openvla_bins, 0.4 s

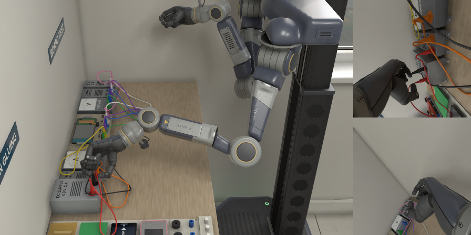R -63 -356 1755, -88 47 4, -24 -53 81, 10, tips 18 29 107, 18 65 108, 7 43 74, -10 40 66, -21 39 59. L -243 176 1355, -26 86 -43, 95 15 -26, 10, tips 18 -29 107, 17 -65 108, 6 -43 75, -10 -40 66, -22 -39 60. Base. Camera 999, 1 -84 -55

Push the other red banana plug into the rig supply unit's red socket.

128 128 128 128 128 128 27 128 128 128 128 128 128 128 128 128 128 128 128 128 128 128 153 112 114 158 106 107 70 128 135 128 128 122 128 128 128 128 128 128 128 128 128 128 128 128 128
